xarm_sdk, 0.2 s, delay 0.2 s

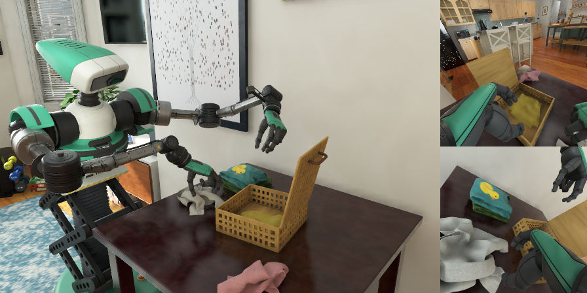R 479 179 817, 6 4 -100, 58 81 6, 58, tips 15 10 124, 23 83 125, 6 83 125, -10 40 66, -22 39 60. L 621 328 971, -15 -48 -86, -90 43 -9, 45, tips 15 -17 124, 24 -77 126, 6 -77 125, -10 -41 66, -22 -39 60. Camera 1264 -603 1352, -63 71 -32, 75 66 -3
right.set_servo_cartesian([478.8, 179.2, 816.6, 176.4, 1.4, 144.5])
right.set_gripper_position(514)
right.move_thumb(14.8, 10.0, 124.1)
right.move_index(23.3, 83.0, 124.9)
right.move_middle(6.3, 83.3, 125.0)
right.move_ring(-10.1, 40.0, 65.7)
right.move_little(-21.7, 38.8, 59.8)
left.set_servo_cartesian([620.9, 328.1, 971.3, -174.3, -29.9, -118.2])
left.set_gripper_position(398)
left.move_thumb(14.7, -16.8, 124.3)
left.move_index(23.7, -76.8, 125.6)
left.move_middle(6.1, -76.7, 125.4)
left.move_ring(-10.0, -40.5, 66.0)
left.move_little(-21.6, -38.8, 59.8)

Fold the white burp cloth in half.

right.set_servo_cartesian([485.5, 198.3, 817.5, 176.9, 0.9, 153.6])
right.set_gripper_position(519)
right.move_thumb(15.1, 9.8, 124.0)
right.move_index(23.2, 83.2, 124.8)
right.move_middle(6.2, 83.6, 125.0)
right.move_ring(-10.2, 40.0, 64.9)
right.move_little(-21.4, 38.8, 59.9)
left.set_servo_cartesian([621.0, 328.0, 971.2, -174.3, -29.9, -118.2])
left.set_gripper_position(396)
left.move_thumb(14.9, -17.3, 124.3)
left.move_index(23.7, -76.9, 125.6)
left.move_middle(6.1, -76.3, 125.4)
left.move_ring(-10.0, -40.6, 65.8)
left.move_little(-21.2, -38.8, 59.1)
